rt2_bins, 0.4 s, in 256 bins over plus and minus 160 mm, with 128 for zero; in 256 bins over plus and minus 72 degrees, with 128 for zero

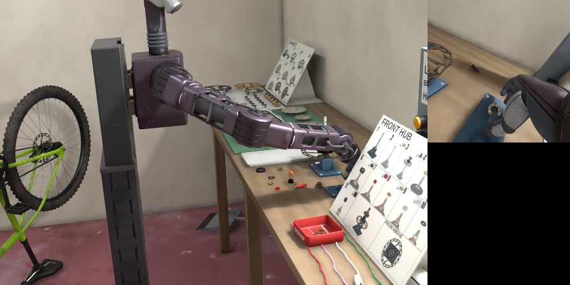R 602 -269 39, -2 37 -93, 100 5 0, 24, tips 13 14 91, 13 64 91, 5 36 63, -8 34 56, -18 33 51. Base. Camera -22 -1746 673, 12 94 -30, 99 -15 -6

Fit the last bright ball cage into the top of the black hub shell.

0 129 128 124 128 128 128 180 128 128 128 128 128 128 128 128 128 128 128 128 128 128 128 128 128 128
